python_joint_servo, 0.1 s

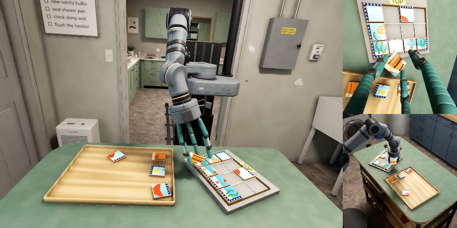R joints 78 -71 52 93 34 38 -23, 560 -96 97, 20 35 -91, 45 79 41, 66. Torso joints 869. Base. Camera 1117 -240 475, -93 6 -37, 4 100 6
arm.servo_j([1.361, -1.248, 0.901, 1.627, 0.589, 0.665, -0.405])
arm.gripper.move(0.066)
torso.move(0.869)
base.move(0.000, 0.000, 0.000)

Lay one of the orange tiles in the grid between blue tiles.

arm.servo_j([1.278, -1.196, 0.966, 1.504, 0.516, 0.845, -0.620])
arm.gripper.move(0.063)
